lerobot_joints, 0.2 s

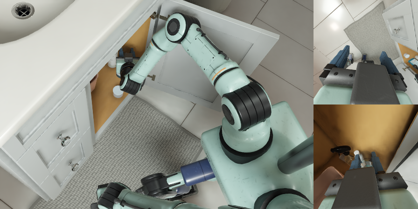R joints 85 74 45 94 26 -87 -28, 81 -670 356, -25 -88 -41, -96 27 0, 35. L joints -43 44 -15 98 -26 34 43, 356 -69 529, 10 -6 -99, -12 -99 4, 94. Torso joints 43. Camera 384 41 1500, -27 -35 -90, -93 35 14
{"right_j1.pos": 84.9, "right_j2.pos": 73.7, "right_j3.pos": 45.1, "right_j4.pos": 93.9, "right_j5.pos": 26.2, "right_j6.pos": -87.0, "right_j7.pos": -27.6, "right_grip.pos": 37, "left_j1.pos": -43.4, "left_j2.pos": 43.6, "left_j3.pos": -15.1, "left_j4.pos": 98.0, "left_j5.pos": -25.5, "left_j6.pos": 33.7, "left_j7.pos": 42.9, "left_grip.pos": 100, "t1.pos": 43.0}

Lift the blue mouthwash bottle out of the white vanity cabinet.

{"right_j1.pos": 88.1, "right_j2.pos": 67.7, "right_j3.pos": 44.0, "right_j4.pos": 104.7, "right_j5.pos": 17.9, "right_j6.pos": -85.1, "right_j7.pos": -27.9, "right_grip.pos": 33, "left_j1.pos": -44.7, "left_j2.pos": 41.3, "left_j3.pos": -16.9, "left_j4.pos": 103.9, "left_j5.pos": -30.0, "left_j6.pos": 24.8, "left_j7.pos": 41.8, "left_grip.pos": 100, "t1.pos": 43.3}
